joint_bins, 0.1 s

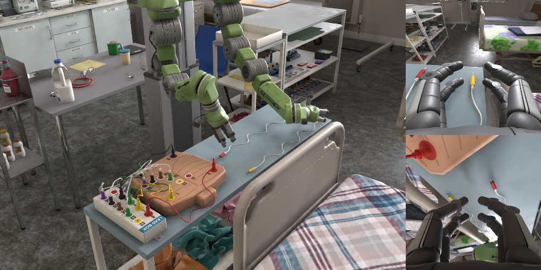R joints 25 -18 83 54 135 157 -57, 482 -289 114, 14 31 -94, -91 42 0, 17, tips 18 -16 147, 18 16 146, -18 16 146, -18 -17 147. L joints -21 30 28 22 -12 -138 -108, 573 237 57, -4 94 -34, 100 5 0, 38, tips 18 27 147, 18 -27 146, -18 -27 147, -18 27 146. Torso joints 675. Base. Camera 1344 -1293 855, -61 63 -48, 73 69 -3

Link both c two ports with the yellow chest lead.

128 128 128 128 128 128 128 35 128 128 128 128 128 128 128 128 128 128 128 128 129 124 129 130 123 134 123 41 128 124 128 128 132 128 128 131 128 128 123 128 128 128 128 128
